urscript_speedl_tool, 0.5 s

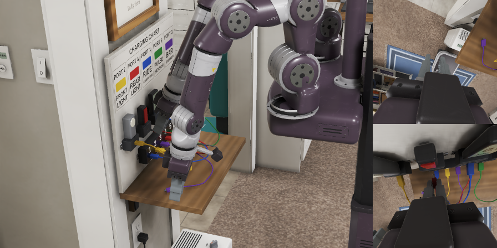R -115 814 1560, -37 92 15, 36 0 93, 11. L -61 853 1262, -17 98 4, 20 0 98, 24. Base. Camera 983, -2 46 89, 100 4 0

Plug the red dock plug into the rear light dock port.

speedl(in_tool([0.025, 0.001, 0.011, 0.01, 0.01, 0.00]), a=5) # right
rq_move(255) # right
speedl(in_tool([-0.001, 0.000, 0.000, 0.00, 0.00, 0.00]), a=5) # left
rq_move(191) # left
set_base([0.000, 0.000, 0.000])
